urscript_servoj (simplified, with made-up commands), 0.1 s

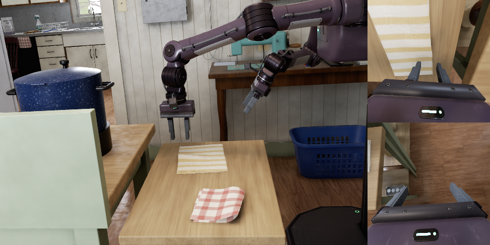R joints 0 44 -44 131 -6 -78 65, 404 -123 794, 56 0 -83, 0 -100 0, 110. L joints 88 14 -117 39 -69 22 26, 640 205 790, -1 -4 -100, 100 -7 0, 40. Torso joints 673. Camera 449 1464 1224, 13 -95 -29, -99 -11 -8
right: servoj([0.0005, 0.7679, -0.7648, 2.2946, -0.1117, -1.3537, 1.1346])
right: rq_move(0)
left: servoj([1.5414, 0.2408, -2.0500, 0.6889, -1.2058, 0.3876, 0.4500])
left: rq_move(162)
set_torso([0.673])

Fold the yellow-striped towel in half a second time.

right: servoj([-0.0018, 0.7664, -0.7617, 2.2939, -0.1128, -1.3533, 1.1329])
left: servoj([1.5796, 0.2770, -2.0909, 0.7425, -1.2128, 0.4053, 0.3106])
left: rq_move(70)
